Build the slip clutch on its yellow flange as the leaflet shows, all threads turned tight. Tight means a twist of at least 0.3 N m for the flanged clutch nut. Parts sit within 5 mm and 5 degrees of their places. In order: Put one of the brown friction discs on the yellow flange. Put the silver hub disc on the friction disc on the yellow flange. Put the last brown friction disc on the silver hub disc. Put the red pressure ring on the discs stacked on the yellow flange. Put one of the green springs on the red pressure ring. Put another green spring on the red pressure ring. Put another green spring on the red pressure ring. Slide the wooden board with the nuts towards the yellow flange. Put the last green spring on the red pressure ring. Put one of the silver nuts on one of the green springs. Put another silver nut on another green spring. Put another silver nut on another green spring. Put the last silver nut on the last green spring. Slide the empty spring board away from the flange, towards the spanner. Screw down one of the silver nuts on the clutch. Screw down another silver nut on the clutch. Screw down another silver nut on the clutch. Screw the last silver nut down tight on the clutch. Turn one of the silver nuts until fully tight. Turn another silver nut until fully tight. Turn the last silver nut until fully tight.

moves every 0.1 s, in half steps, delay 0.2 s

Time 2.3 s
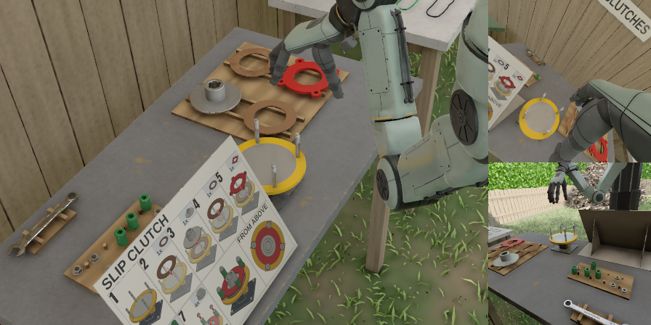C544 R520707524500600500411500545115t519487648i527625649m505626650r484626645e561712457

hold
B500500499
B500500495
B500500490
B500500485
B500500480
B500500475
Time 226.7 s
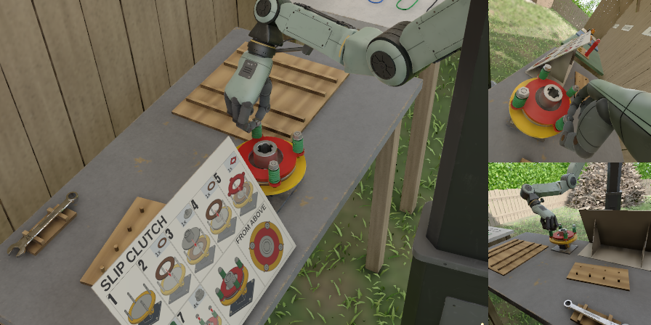C544 R491750544500600500437500422005t522538629i526571631m508553584r487549574e564682508

R502500502500576500500i501495498m500499500r500501500
R504500502500576500500m500500502r500501502
R504498502502574500500i501496498m500500503
R504498500502570500500m500500503r500500502
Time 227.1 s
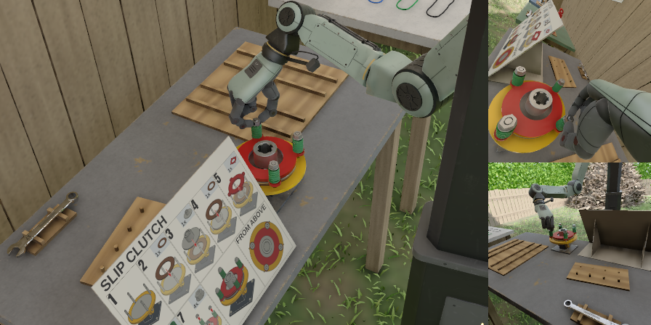C544 R492750545500600499406500465006t522537629i524571631m508553580r487549572e576693497

R504498500502564500500
R504498500502562502500
R504498500502560502500
R502498498500560500500t502505498i501495498
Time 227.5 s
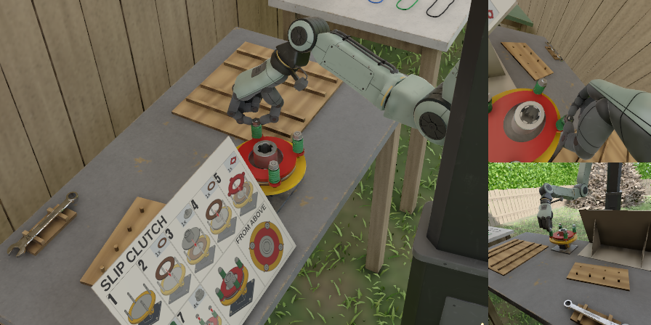C544 R492750545500600499402500517006t522537629i524571631m508552584r487550574e584699485

R502498498500558500500t502506497i501494497
R502498498502558500500m500500499r500500499
R502498498502558500500t502507497i501493497
R502498498500558500500t501508497m500500498
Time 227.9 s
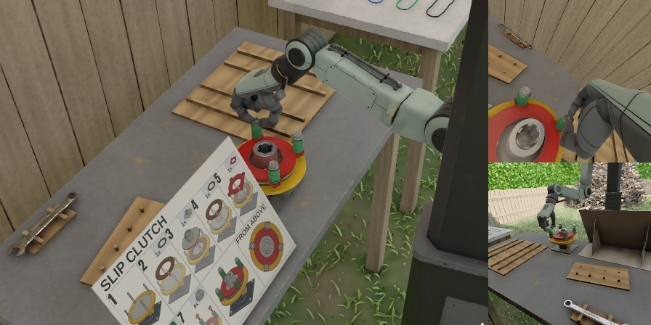C544 R493750545500600499419500559006t522537629i524571631m508552584r487550574e587702478

R502498496500560500500i501492496r500500499
R500498496502560498500
R500498496500562498500t501509496i501491496m500501499r500500498
R500500496500566500500t501506497i501494497
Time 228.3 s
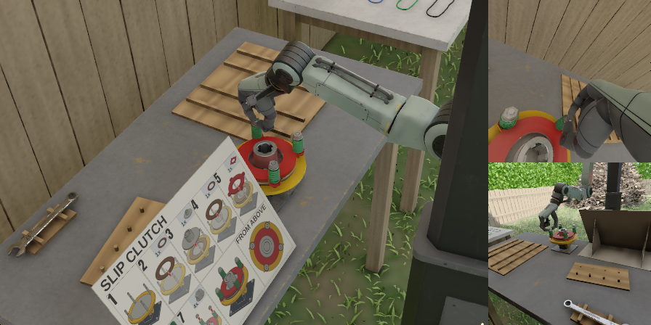C544 R494750545499600499453500588005t522537629i524571631m508552582r487550573e585701475

R500500496500568500500t501504498i501496498r499500500
R500498496500570498500m500500502r500500502
R500500496500576498500
R498498496500580498500
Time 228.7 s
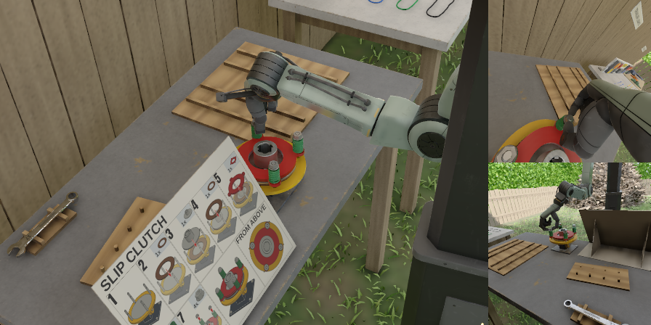C544 R494750545499600500500500600006t522537629i524571631m508553581r487550572e576699476

R498498496500578498500t501502499i500497499
R498498498500564500500t500501500i500499500m500500499
R498498498500546500500t500499500i500501500r500500499
R500498498500524498500
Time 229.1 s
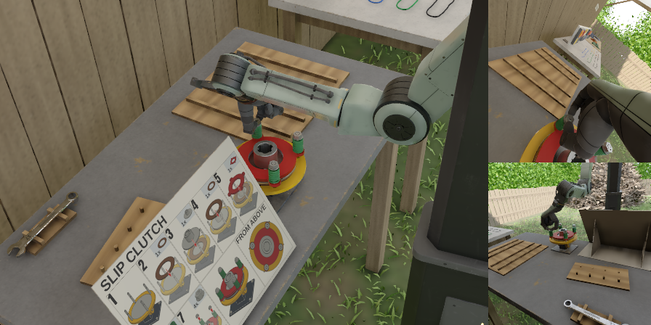C544 R494750544500600500555500583006t522537629i524571631m508553583r487550574e560691481

Rt501499500i500501500
Rt501499500i500501500
Rt501496500i500504500
Rt500495500i499505500
